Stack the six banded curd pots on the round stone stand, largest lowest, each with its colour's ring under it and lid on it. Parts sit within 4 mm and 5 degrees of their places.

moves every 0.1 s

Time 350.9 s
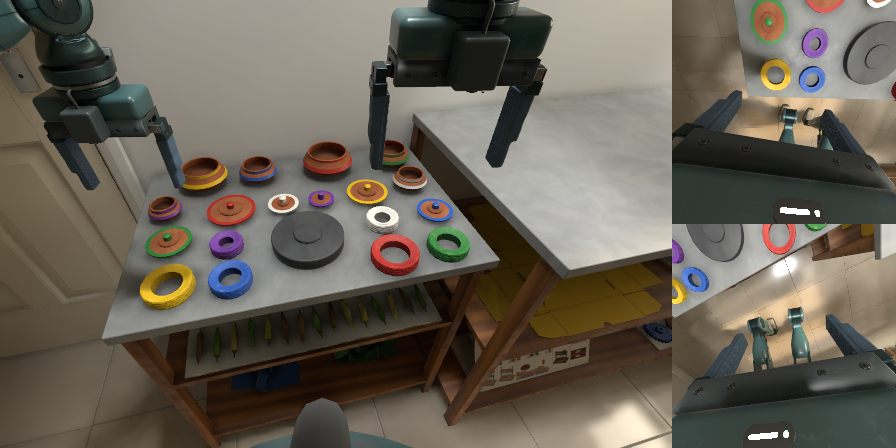C542 R527546324501600499600499504110e595504295 L432568347499600500600501503110e389524285

hold
B504498503
B514495509
B528490518
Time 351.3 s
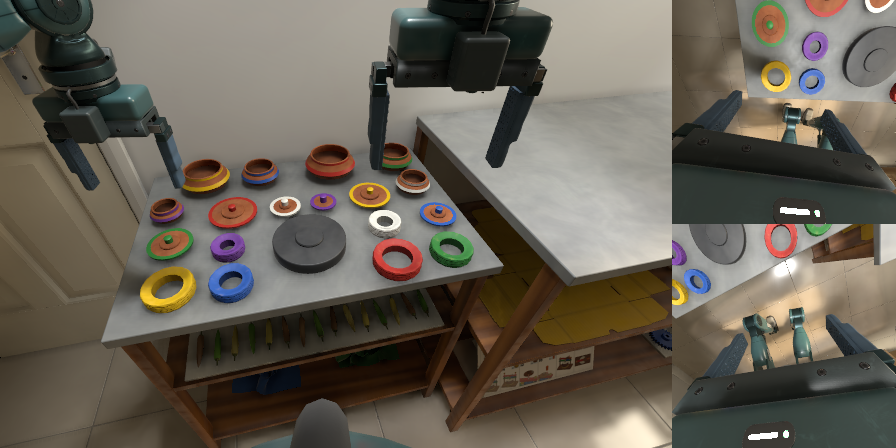C542 R527546324501600500600499504110e595504293 L432568348499600500600500503110e389524285

B541486526
B549482532
B554481535
B554481536
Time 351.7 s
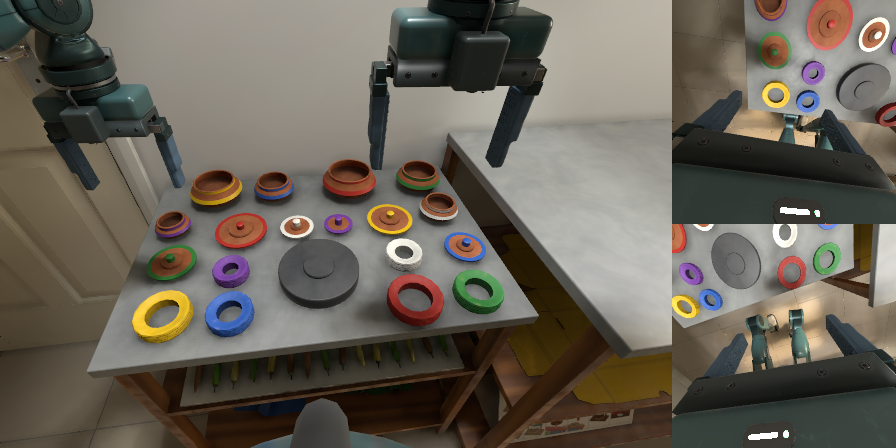C542 R527546324501600500600500504110e595504290 L431568347499600500600501503110e389524284

B551482534
B544485529
B532489521
B519493513
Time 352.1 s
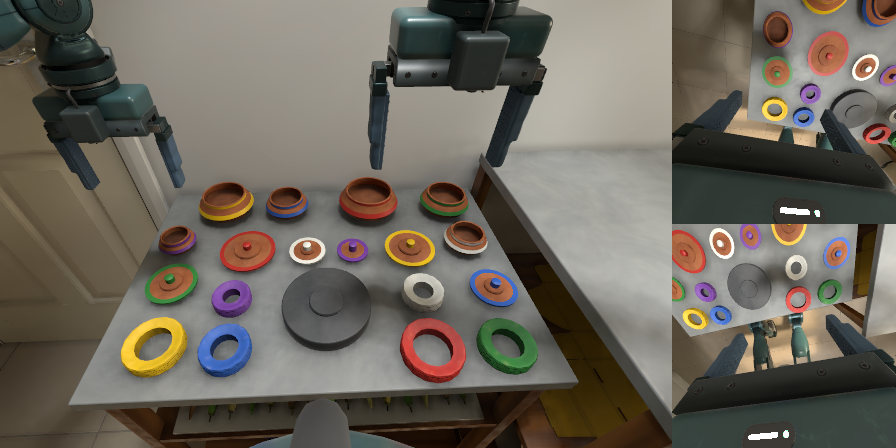C542 R527547324501600499600499504110e595504293 L432569347499600500600501503110e389524284

hold
hold
hold
hold
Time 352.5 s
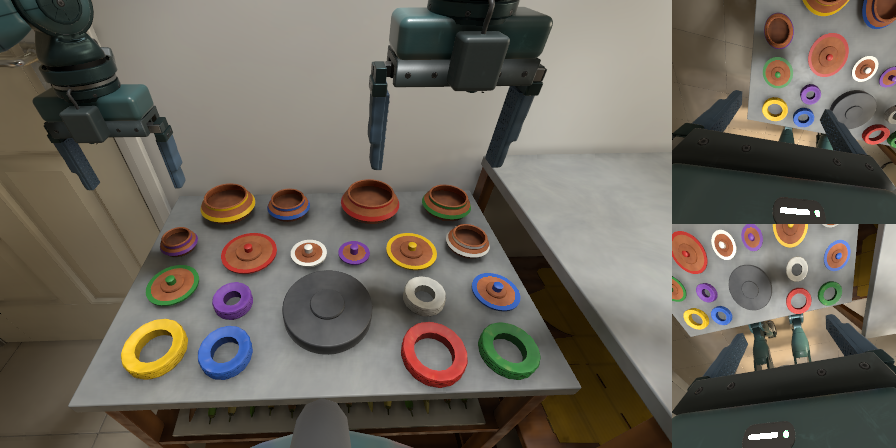C542 R527546324501600499600499504110e595504295 L432568347499600500600501503110e389524285

hold
hold
R503512497500497500500 L506510504501503500460
R506527494500494500500 L513521508503505499460
